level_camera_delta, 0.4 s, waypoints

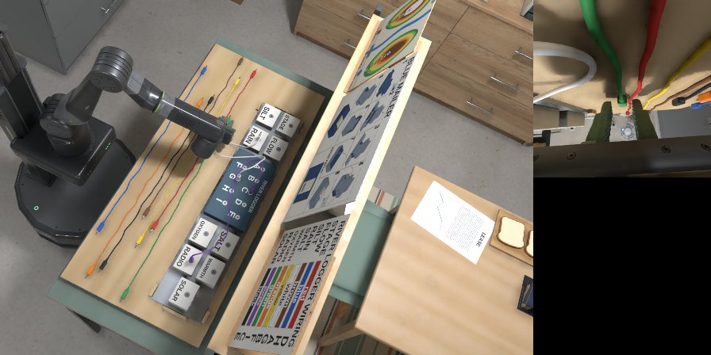R 111 1632 941, 34 57 74, -91 0 42, 26. Base. Camera 1667, 14 90 40, 99 -16 0

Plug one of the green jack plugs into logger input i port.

R500501501500500500476 B500500500
